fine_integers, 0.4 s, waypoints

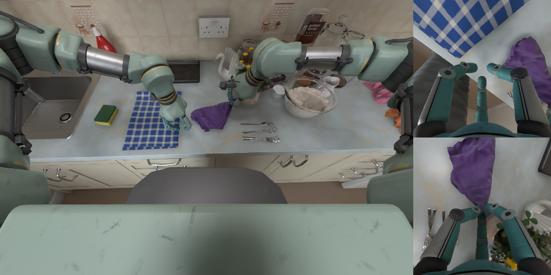R 526 -106 1026, 25 27 -93, 94 -29 17, 0, tips 0 -3 146, 6 8 148, -6 3 149. L 430 95 992, 0 -15 -99, 99 -10 1, 22, tips 0 19 146, 16 -9 146, -16 -10 146. Base. Head 0 60. Camera 93 0 1485, 50 0 -87, 0 -100 0
52606,-10563,102560,-24062,-18321,-5610,0,0,-304,14571,616,835,14785,-608,320,14872,42981,9538,99214,22489,20269,-1540,2153,0,1881,14591,1609,-929,14593,-1626,-966,14560,0,0,0,-20,10459

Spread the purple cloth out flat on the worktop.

52629,-10653,102539,-24054,-18316,-5617,5628,0,2850,12010,-3326,-1863,10474,3568,-2024,10324,44397,3894,97391,25089,17545,-797,2303,0,1928,14649,1684,-1039,14660,-1698,-963,14629,-11,3,2,-22,10459
